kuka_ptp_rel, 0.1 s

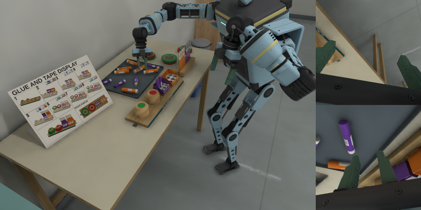R joints 109 38 -98 77 106 -63 -52, 602 -185 93, 10 39 -92, -99 9 -7, 31. L joints 102 67 -47 123 97 -115 55, 394 341 306, 20 1 -98, 0 100 1, 110. Torso joints 457. Base. Camera 893 1046 833, -23 -74 -64, -95 32 -3

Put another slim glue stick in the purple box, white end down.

R: PTP_REL {A1 -1.37, A2 -1.00, A3 0.71, A4 -4.75, A5 1.58, A6 -1.05, A7 -1.18}
L: PTP_REL {A1 -0.03, A2 0.04, A3 0.00, A4 -0.02, A5 -0.02, A6 0.03, A7 -0.06}
